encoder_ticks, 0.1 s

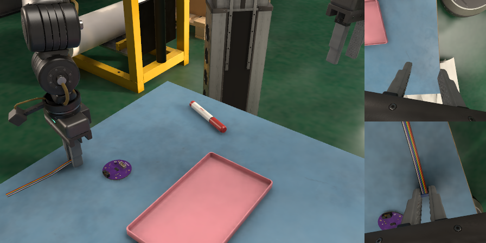R joints 84 51 -112 70 -64 6 -12, 538 -509 14, 0 0 -100, -84 -54 0, 14. L joints 119 -3 -128 81 -49 34 -155, 568 14 235, 0 -7 -100, -44 90 -7, 46. Torso joints 752. Camera 1177 -363 548, -81 10 -58, 13 99 0
3005,2631,773,2841,1325,2112,1910,14,3399,2011,592,2975,1488,2436,279,46,752

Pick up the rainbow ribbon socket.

3005,2632,773,2841,1325,2112,1910,0,3399,2011,592,2975,1488,2436,279,46,752
